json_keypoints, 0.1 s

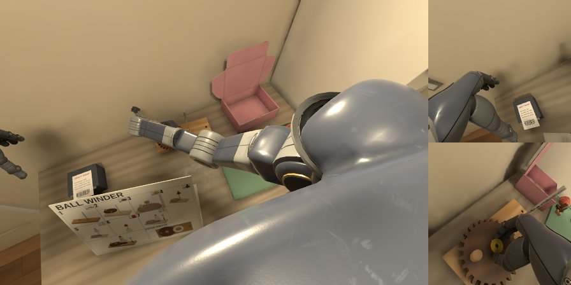R 573 -89 62, 11 8 -99, 9 -99 -7, 21, tips 9 28 124, 25 65 126, 5 64 125, -10 43 56, -22 42 51. L 508 290 390, 0 0 -100, -100 0 0, 96, tips 15 12 123, 21 -106 124, 4 -106 125, -13 -107 122, -28 -104 102. Base. Head -33 62. Camera 88 -33 795, 39 -26 -88, -55 -84 0
{"right": {"points": [559.5, -97.7, 181.2, 570.7, -68.1, 63.7, 574.4, -109.2, 60.9], "thumb": [9.1, 28.1, 123.6], "index": [25.1, 65.2, 125.8], "middle": [5.4, 63.6, 124.5], "ring": [-10.5, 43.3, 55.7], "little": [-22.0, 41.8, 51.0]}, "left": {"points": [508.5, 290.2, 510.1, 450.2, 290.0, 390.2, 566.2, 290.0, 389.9], "thumb": [15.1, 12.0, 123.1], "index": [21.1, -105.7, 124.2], "middle": [4.0, -106.2, 125.3], "ring": [-12.5, -106.9, 121.5], "little": [-28.1, -104.4, 102.2]}, "base": [0.0, 0.0, 0.000], "head": [-0.577, 1.081]}

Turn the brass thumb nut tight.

{"right": {"points": [563.0, -102.6, 181.4, 564.2, -68.2, 64.2, 581.9, -110.4, 60.9], "thumb": [10.2, 25.1, 123.6], "index": [25.1, 68.2, 125.8], "middle": [5.4, 66.6, 124.5], "ring": [-10.7, 43.6, 55.3], "little": [-21.5, 41.7, 51.0]}, "left": {"points": [508.4, 289.8, 510.1, 450.2, 289.8, 390.2, 566.2, 289.7, 390.1]}}
